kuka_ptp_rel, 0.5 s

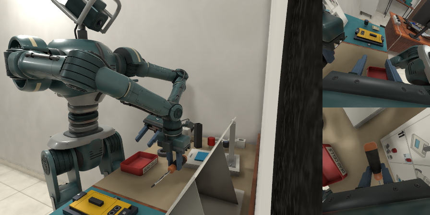R joints 87 -1 -117 77 -83 56 -13, 423 86 82, -3 15 -99, 100 0 -3, 27. L joints 63 67 -105 127 117 -21 -62, 277 80 144, -3 -85 -52, -99 -6 16, 53. Torso joints 496. Base. Camera 793 -459 418, -61 77 -18, 79 62 -2

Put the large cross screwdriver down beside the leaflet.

R: PTP_REL {A1 -2.95, A2 -3.59, A3 -3.69, A4 -2.14, A5 -3.60, A6 -1.20, A7 4.03}
R: GRIP(0.2)
L: PTP_REL {A1 1.91, A2 -1.58, A3 -8.99, A4 3.54, A5 -11.07, A6 7.66, A7 7.69}
SET_torso({t1 -1.4})
